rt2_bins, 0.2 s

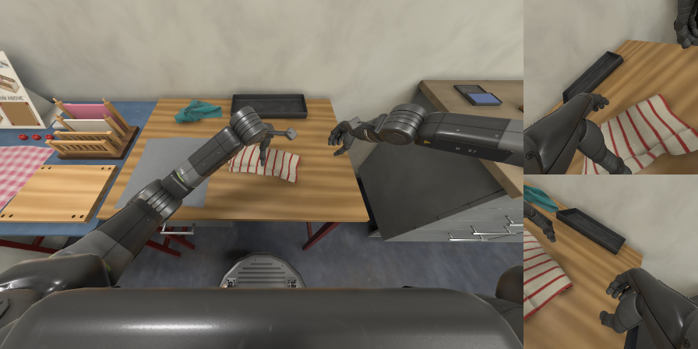R 496 -255 898, -2 21 -98, 100 9 0, 33, tips 15 23 124, 21 71 126, 4 71 126, -13 71 121, -28 72 109. L 509 -21 877, 0 -7 -100, -98 22 -2, 96, tips 15 22 117, 21 -111 121, 4 -112 122, -13 -113 119, -28 -107 101. Base. Head 0 54. Camera 89 -2 1358, 54 0 -84, 0 -100 0

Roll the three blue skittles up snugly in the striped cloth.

0 128 128 128 128 128 128 168 128 128 128 128 128 128 128 128 128 128 128 128 128 128 128 129 127 122 128 128 128 0 128 125 129 128 130 129 128 131 129 128 129 129 128 128 128 128 128 128 128 128
